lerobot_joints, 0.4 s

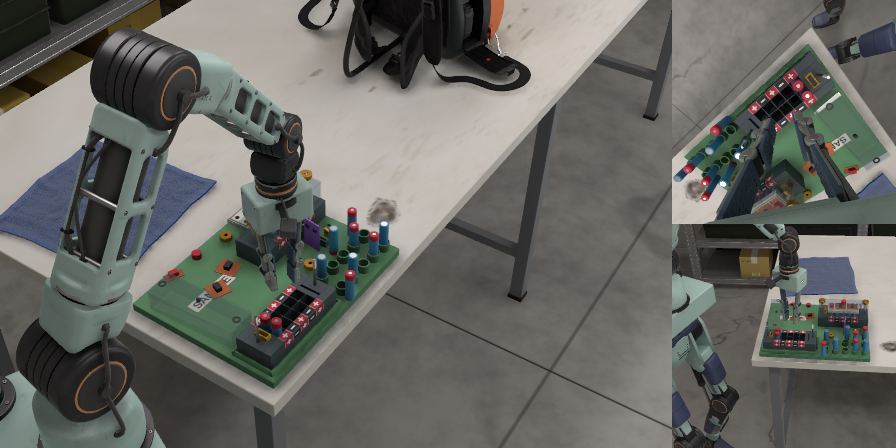R joints -13 22 15 117 -9 42 -54, 410 181 1002, 1 0 -100, -100 4 -1, 28. Torso joints 423. Base. Camera -101 -791 2066, 40 64 -66, 84 -54 0
{"j1.pos": -13.0, "j2.pos": 21.9, "j3.pos": 14.7, "j4.pos": 117.1, "j5.pos": -8.7, "j6.pos": 41.8, "j7.pos": -54.3, "grip.pos": 20, "t1.pos": 422.9, "forward.pos": 0.0, "left.pos": 0.0, "turn_left.pos": 0.0}

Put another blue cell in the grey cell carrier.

{"j1.pos": -15.2, "j2.pos": 31.2, "j3.pos": 10.9, "j4.pos": 98.0, "j5.pos": -7.6, "j6.pos": 51.6, "j7.pos": -43.6, "grip.pos": 20, "t1.pos": 422.9, "forward.pos": -0.2, "left.pos": 0.0, "turn_left.pos": 0.0}
